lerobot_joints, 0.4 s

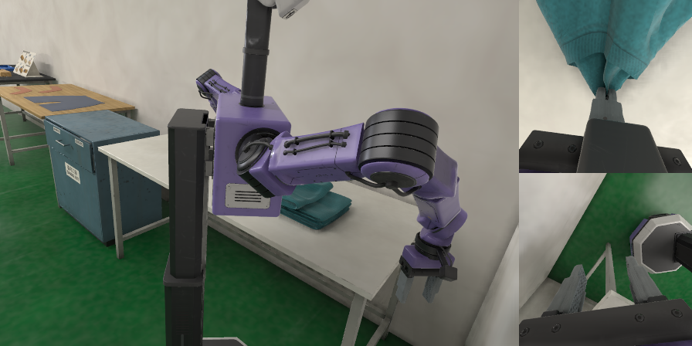R joints 140 52 18 117 -57 -63 -32, 438 -311 173, 0 -1 -100, -100 -1 0, 56. L joints 64 128 59 96 -64 -31 -85, 83 689 38, 14 13 -98, -73 -66 -19, 2. Torso joints 831. Base. Camera -26 -876 696, 12 92 -38, 99 -9 9
{"right_j1.pos": 140.0, "right_j2.pos": 51.9, "right_j3.pos": 18.4, "right_j4.pos": 117.0, "right_j5.pos": -56.7, "right_j6.pos": -63.4, "right_j7.pos": -32.2, "right_grip.pos": 60, "left_j1.pos": 64.4, "left_j2.pos": 127.6, "left_j3.pos": 58.5, "left_j4.pos": 96.0, "left_j5.pos": -63.9, "left_j6.pos": -31.3, "left_j7.pos": -85.2, "left_grip.pos": 3, "t1.pos": 831.3, "forward.pos": 0.0, "left.pos": 0.0, "turn_left.pos": 0.0}

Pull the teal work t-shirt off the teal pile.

{"right_j1.pos": 140.0, "right_j2.pos": 51.9, "right_j3.pos": 18.4, "right_j4.pos": 117.0, "right_j5.pos": -56.7, "right_j6.pos": -63.5, "right_j7.pos": -32.2, "right_grip.pos": 60, "left_j1.pos": 64.8, "left_j2.pos": 125.0, "left_j3.pos": 57.6, "left_j4.pos": 93.5, "left_j5.pos": -61.7, "left_j6.pos": -34.1, "left_j7.pos": -85.1, "left_grip.pos": 16, "t1.pos": 831.3, "forward.pos": 0.0, "left.pos": 0.0, "turn_left.pos": 0.0}
